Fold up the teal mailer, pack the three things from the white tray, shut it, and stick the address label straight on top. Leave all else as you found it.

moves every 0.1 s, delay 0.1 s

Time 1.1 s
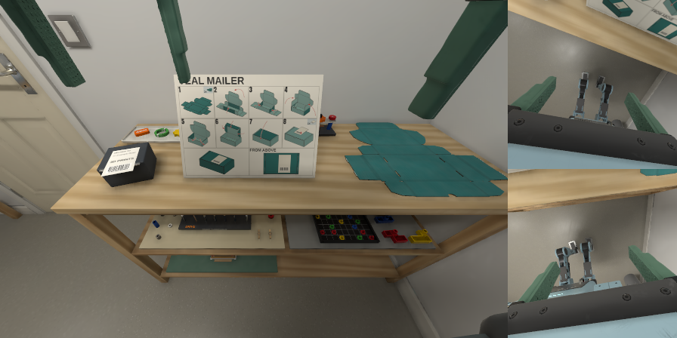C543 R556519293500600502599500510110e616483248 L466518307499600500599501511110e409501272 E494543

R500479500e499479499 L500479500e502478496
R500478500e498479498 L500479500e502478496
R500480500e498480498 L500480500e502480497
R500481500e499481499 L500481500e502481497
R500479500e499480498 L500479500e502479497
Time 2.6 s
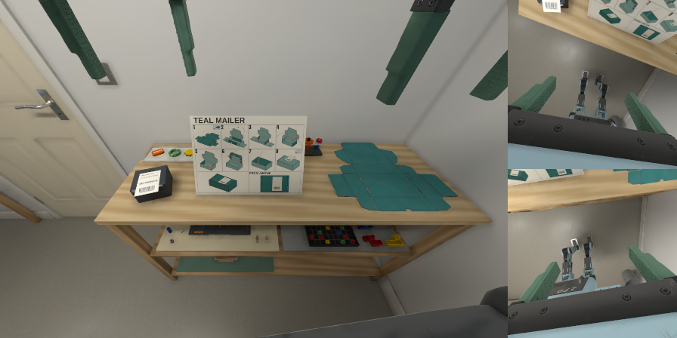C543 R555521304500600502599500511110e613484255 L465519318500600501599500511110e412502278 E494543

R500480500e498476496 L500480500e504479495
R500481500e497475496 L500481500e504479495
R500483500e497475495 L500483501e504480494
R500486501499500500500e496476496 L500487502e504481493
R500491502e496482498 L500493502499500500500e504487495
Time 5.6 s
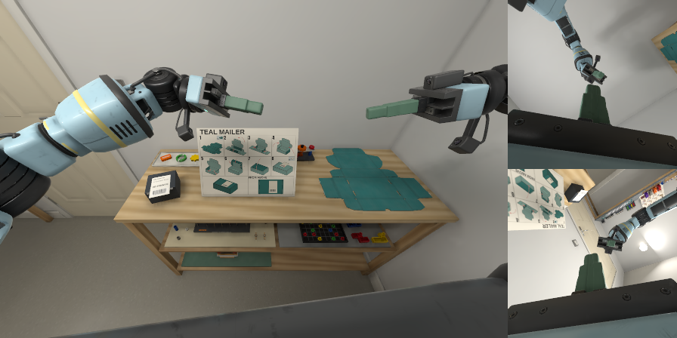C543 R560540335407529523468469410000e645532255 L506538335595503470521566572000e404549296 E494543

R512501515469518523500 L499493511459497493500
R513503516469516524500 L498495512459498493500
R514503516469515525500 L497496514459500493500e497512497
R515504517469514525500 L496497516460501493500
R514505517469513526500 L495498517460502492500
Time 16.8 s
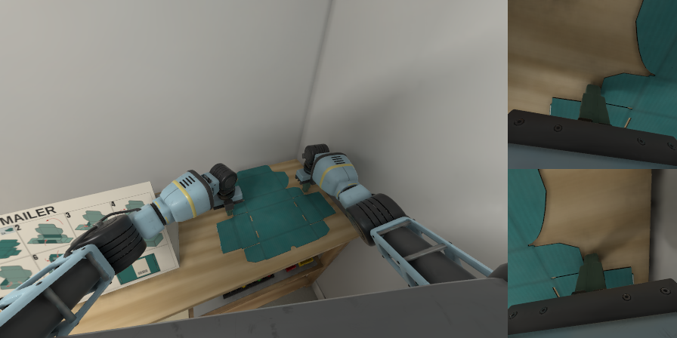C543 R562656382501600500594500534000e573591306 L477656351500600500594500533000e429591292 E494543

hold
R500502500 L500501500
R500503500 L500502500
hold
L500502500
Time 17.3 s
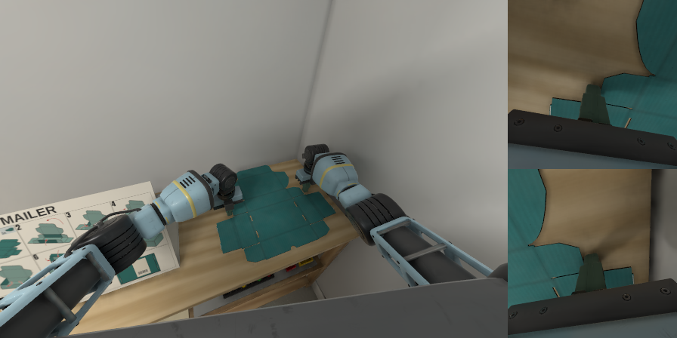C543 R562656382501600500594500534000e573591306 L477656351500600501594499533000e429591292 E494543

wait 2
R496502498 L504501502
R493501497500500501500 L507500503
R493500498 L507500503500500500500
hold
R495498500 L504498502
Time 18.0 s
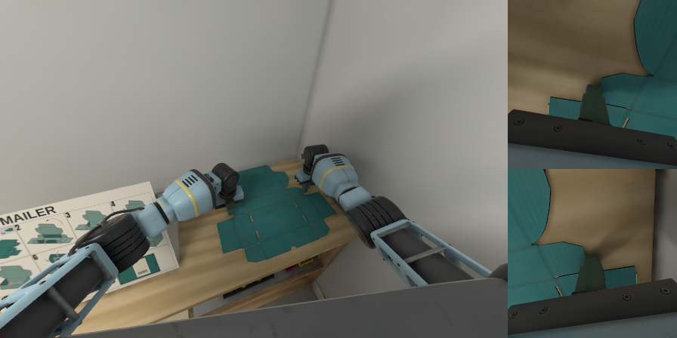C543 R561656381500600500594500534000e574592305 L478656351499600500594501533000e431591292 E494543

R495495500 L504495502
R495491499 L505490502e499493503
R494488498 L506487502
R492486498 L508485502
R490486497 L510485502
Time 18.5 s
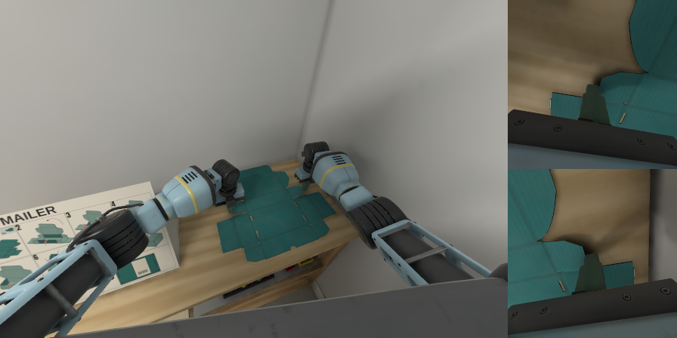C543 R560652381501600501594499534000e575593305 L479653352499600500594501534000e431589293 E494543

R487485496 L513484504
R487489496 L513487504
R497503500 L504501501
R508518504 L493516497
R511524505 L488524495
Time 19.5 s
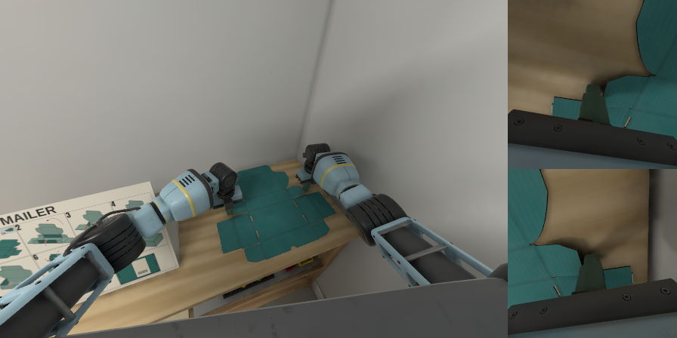C543 R562655382500600500594500534000e574591306 L477656351500600500594500533000e429591292 E494543

hold
hold
R496501498 L506500501
R492500497 L511499503
R492495497 L511493503
R493488498 L508488503
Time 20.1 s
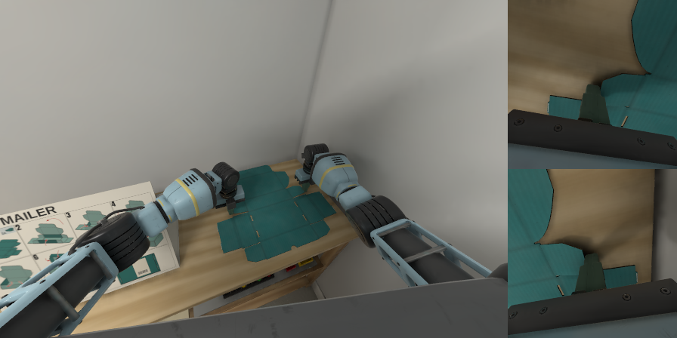C543 R561655381500600500594500534000e574592305 L479655351500600500594500534000e431590292 E494543

R490485497500500502500 L510485503502500498500
R488485496500500505500 L512485504503500496500
R486487495500499507500 L515486505504500495500
R483488494500499509500 L517487506506500494500
R481491493501499511500 L520490506508500492500e495500500
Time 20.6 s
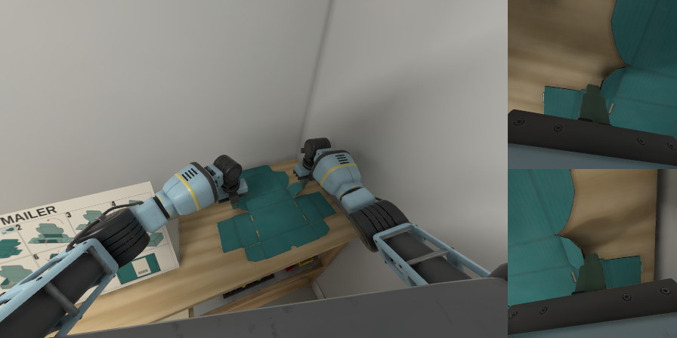C543 R556647380493600501594506534000e576594304 L484647354504600505594494534000e431588294 E494543

R480493493502500512500 L520494507509501491500
R480496493501499513500 L520496508510501491500
R480500493501499513500 L520500507509501491500
R481504494501499511500 L519504507508501492500
R483508494501499508500 L517508507506501494500
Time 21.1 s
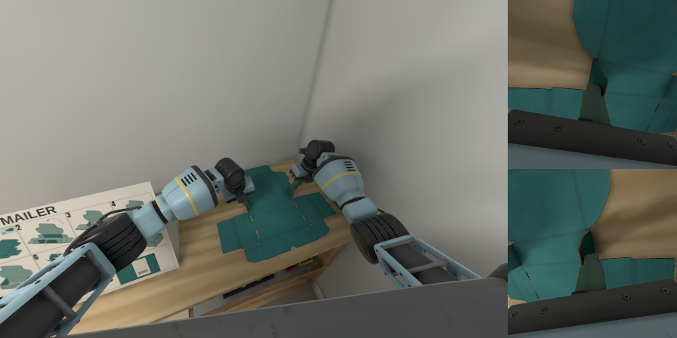C543 R546645376473596503590524536000e577600299 L494645357519596519592476530000e430591292 E494543

R485512495501499505500 L515512505503501497500
R487514495 L513514505
R489514496 L510514504
R492513497 L508513503
R495511498 L505511502
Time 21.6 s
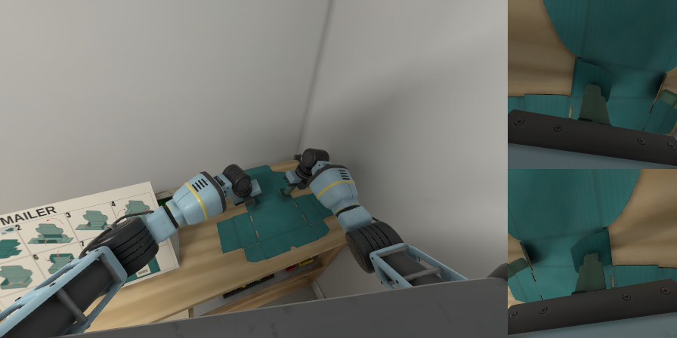C543 R538651373465594504588531537000e574604296 L502651360524594524591470528000e436593291 E494543

R497508499 L503508501
R498505499 L502504500
hold
hold
L501501500
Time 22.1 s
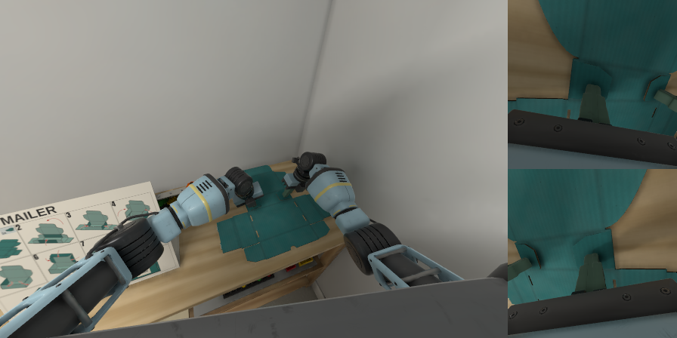C543 R537654373466594504588530537000e573605296 L503654360524594524591470528000e438594291 E494543

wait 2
R502487500501497498500 L499486499500503502500
R504472500503494497500 L496470496501507505500
R507461498505488497500 L495459488501513507500e483483509
R509462493506482498500 L498461476501520508500e481483508
R504474489507476501500 L505476463501527508500e484491503
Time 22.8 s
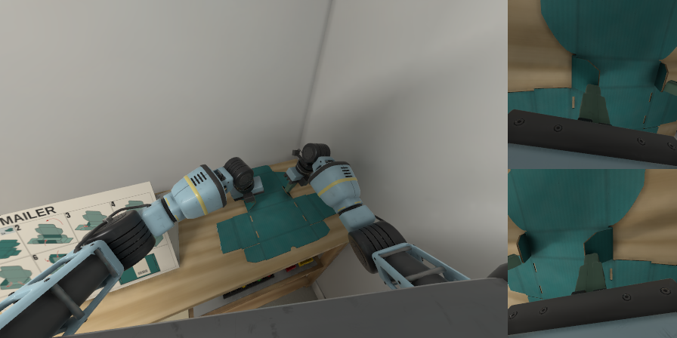C543 R539642372469595505583525550000e576604296 L502641356520595522596477514000e434589293 E494543

R499488486507471505500 L513492454501532507500e488498499
R495499484506469507500 L517502449500534506500
R494500485506469507500 L517501449501535506500
R492503485506469507500 L517501449501535506500
R490506485507470508500 L517502449501535506500
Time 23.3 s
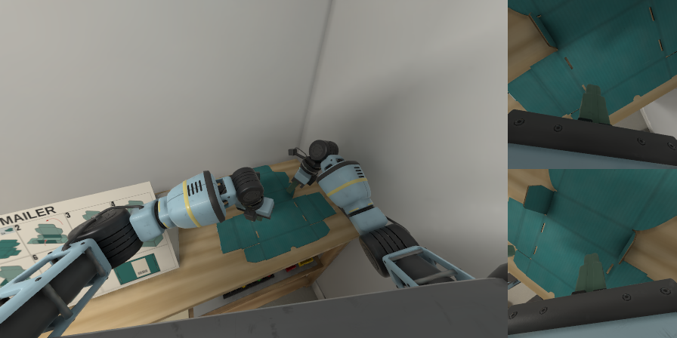C543 R538637365460592498548522585000e582605294 L508637334519597515591488461000e429588293 E494543

R487511485508470509500 L517501449500535506500
R484516485509471509500 L517503451500533506500e513496504
R481521484509471510500 L518512455499532509500
R480523485509472511500 L517522463498529511500
R483520489508477509500 L513527477497520511500
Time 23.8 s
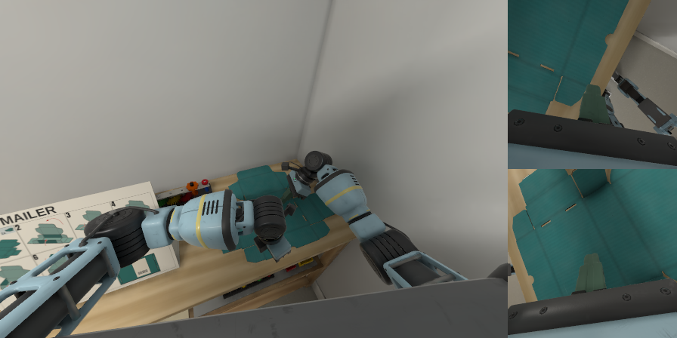C543 R529645356449585485486509599000e583607292 L518641305511599504546499411000e435587295 E494543

R488514492506484507500 L507526491497510509500
R493508495503492504500 L503516498498504505500
R497503498501497501500 L501506500499501502500
L500501500
hold
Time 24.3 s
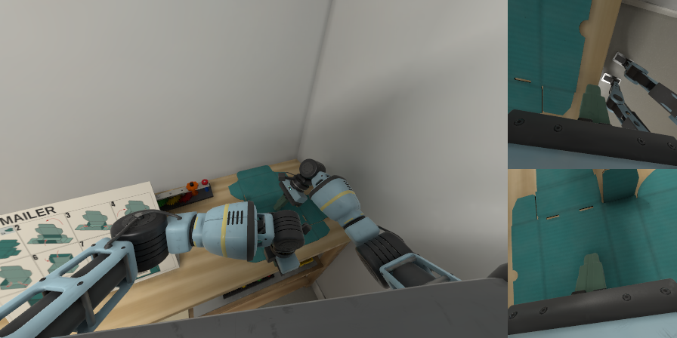C543 R524650353446582481466500594000e580609291 L521650301500600500533500406000e445589294 E494543

hold
hold
R495506495500501500500
R490512491
R492513493
R497509498
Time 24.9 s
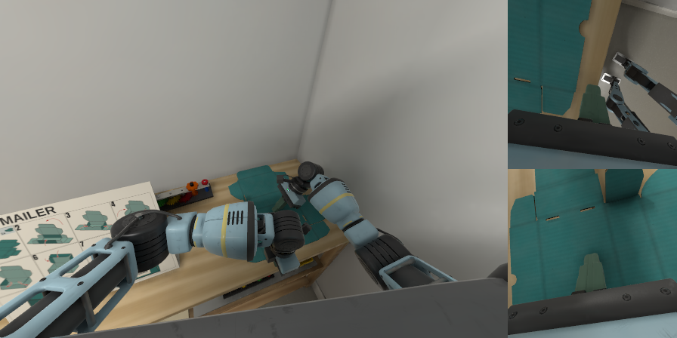C543 R522653351446582481467500594000e580610289 L521650301500600500533500406000e445589294 E494543

R500508500
R499510499
R495510496
R488510492
R478510486
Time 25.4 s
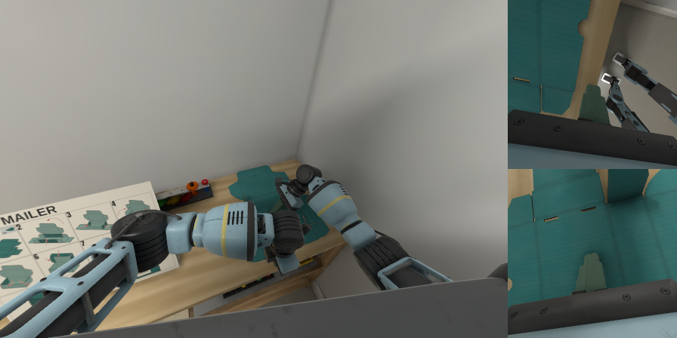C542 R521654351445582482467499594000e579611289 L521650301500600500533500406000e445589294 E494543

R471510481
R473510482
R479510485
R487510490
hold
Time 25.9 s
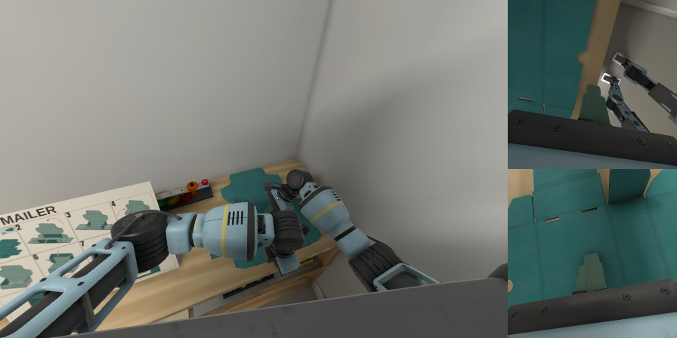C542 R511654345445582482467499595000e576614286 L521650301500600500533500406000e445589294 E494543

R496510495
hold
L500501501
L501510503
L501518505500501500500
L500518506
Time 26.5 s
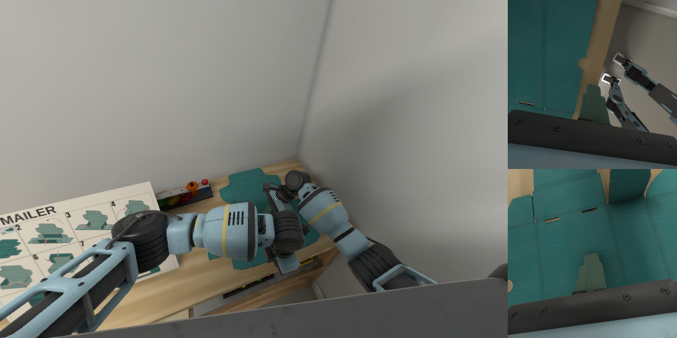C543 R510654344445582482467499595000e575614286 L521652301500600500533500406000e446590294 E494543

L499513505
L499507502
hold
hold
L498504506
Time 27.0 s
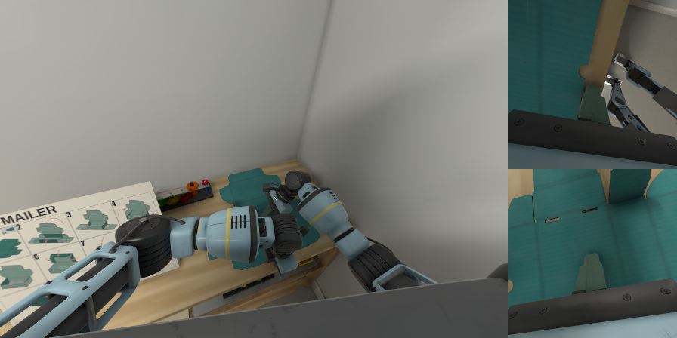C542 R510654345445582482467499595000e575614286 L522656303500600500532500405000e446591293 E494543

L496504510
L496502511
L497501508
L497498505
L497495506
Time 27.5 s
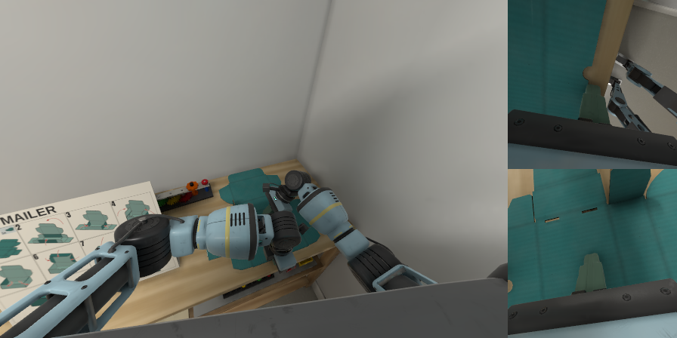C542 R510654344445582482467498595000e575614286 L521656304500600499532499405000e446591293 E494543

L498490506
L498487507
L498484509
L497481511e497487507
L495480514e496485507
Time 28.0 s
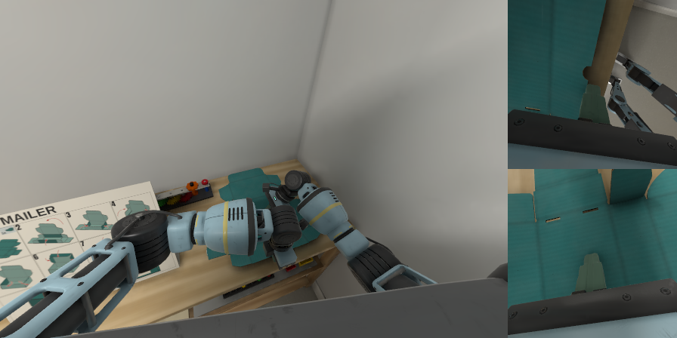C542 R510654344445582483467498595000e575614286 L521652305500600499532499405000e445589294 E494543

L495482514
L498488508
L501495498
L504507488505500502500
L505518485510500503500
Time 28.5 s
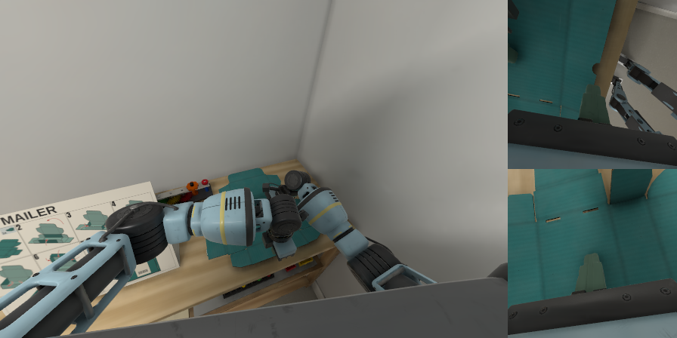C543 R510654345445582482467499594000e575614286 L520645308500600500532500405000e444585296 E494543

L505524487513500504500
L503524493514500504500
L501516497509500503500
hold
hold
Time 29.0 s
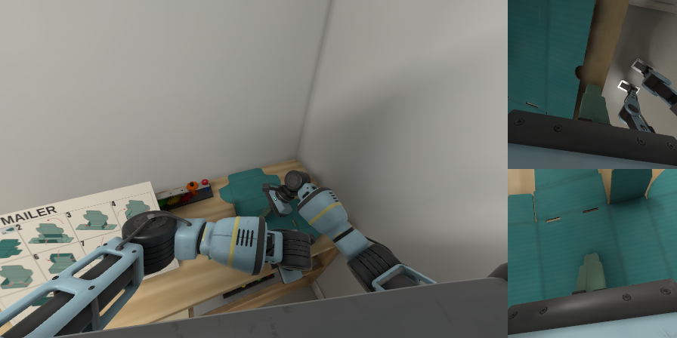C543 R510654345445582482467498594000e575614286 L522655303494598520532521407000e450589293 E494543

hold
hold
hold
L499501501
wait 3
L497501507
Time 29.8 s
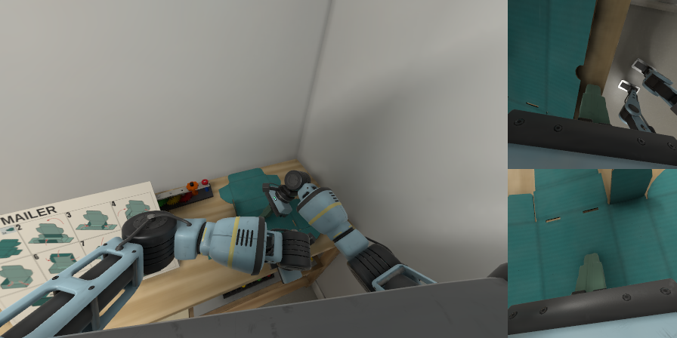C543 R510654345445582482467498594000e575614286 L521655303494598519532520407000e449589293 E494543

L495502514501500500500
L495498513505500502500
L497493509509500503500
L497490510513500504500
L496489512516500505500
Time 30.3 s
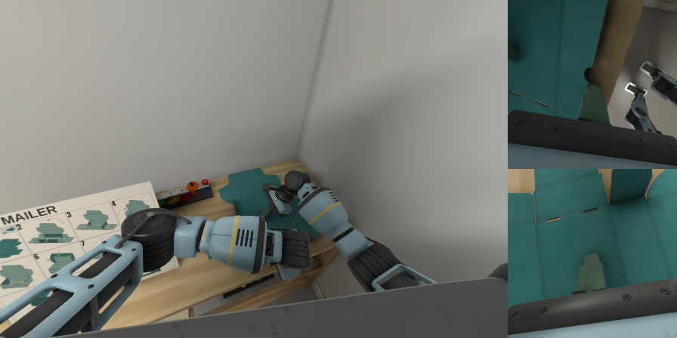C542 R510654345445582483467498595000e575614286 L520654306491596525531527409000e449588294 E494543

L495487515516500506500
L495486517514500504500e506487506
L493488523509502498500
L491492527503504492500
L489495528502505490500
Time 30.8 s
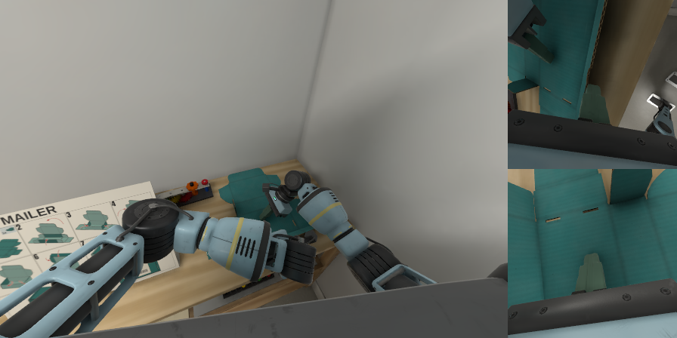C542 R510654345445582483467498595000e575614286 L518647314489588547528548417000e451583297 E494543

L490498526503506490500
L491502525504506492500
L492506523505505493500
L493508518505503495500
L495508514504502496500
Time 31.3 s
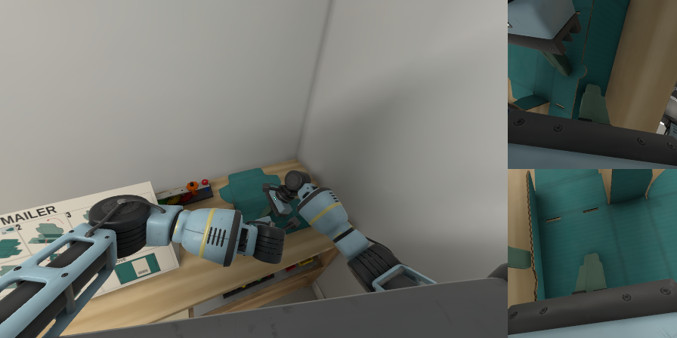C543 R510654345445582482467498595000e575614286 L514647325508585552528548417000e436581298 E494543

L496507510
L497505508
L498504506
hold
hold
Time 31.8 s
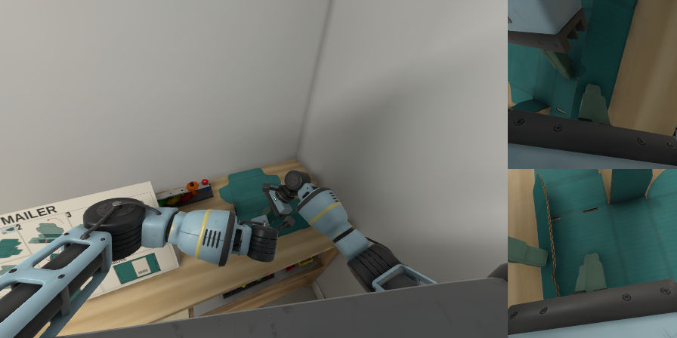C542 R510654345445582483467498595000e575614286 L513649328511584554528549418000e433583297 E494543

hold
hold
hold
hold
hold
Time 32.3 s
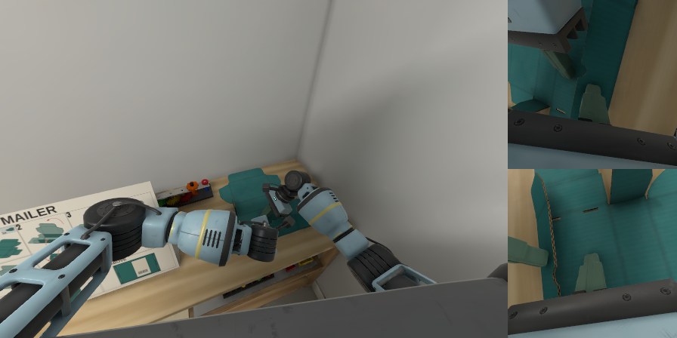C542 R510654345445582483467498595000e575614286 L513649328511584554528549418000e433583297 E494543

L499501503500500500500
L501494495494499500500
L504487486487496498500e501491504
L507487475480490494500
L508492467476483491500
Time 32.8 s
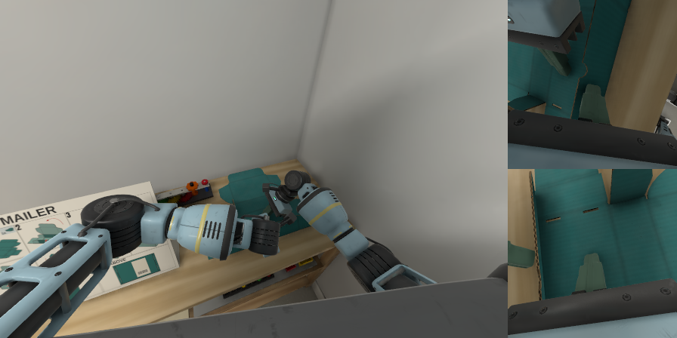C543 R510654344445582482467498594000e575614285 L514646324510588546531541414000e434581298 E494543

L503499469478477489500
L496502476482473488500
L488504483486470490500e482518489
L483504488489468492500e480516488
L479504492490467492500e478516486
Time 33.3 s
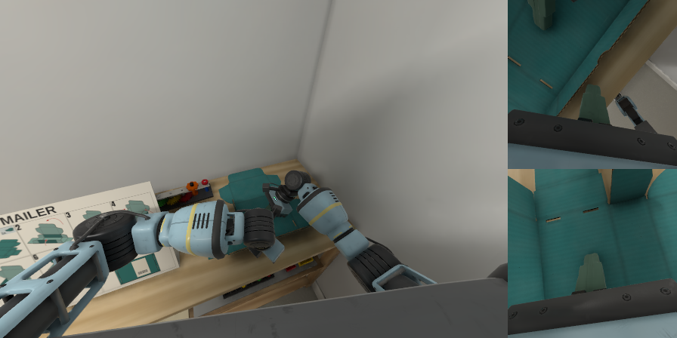C543 R510654344445582482467498595000e575614285 L512645310516597517574500433000e429588293 E494543

L478504493491467492500e476516484
L478504492491466493500
L478504492490466493500
L478504492490467493500
L479504493491468493500
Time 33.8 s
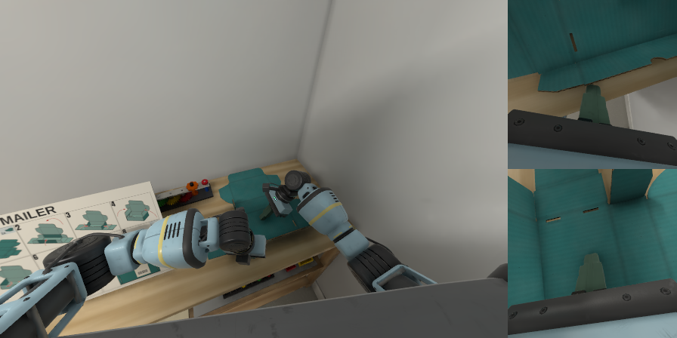C543 R510654344445582482467498594000e575614285 L501647305520597510598481492000e416597284 E494543

L482504494492472494500
L486503495494478496500e485506485
L492501497496488498500
L498500500499496499500
hold
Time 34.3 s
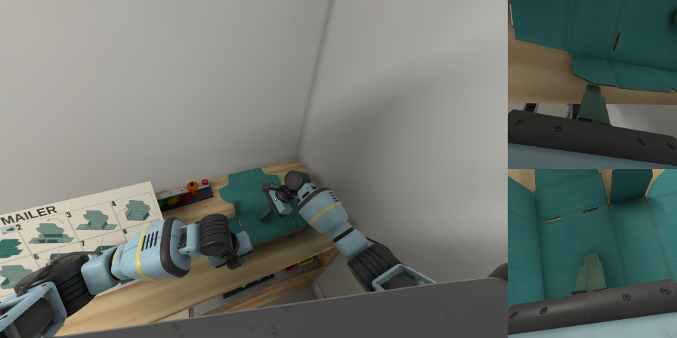C543 R510654345445582482467498594000e575614286 L493648303524597508592474531000e408602276 E494543

hold
L491503508
L482504516500500500500
L481503520
L488501520
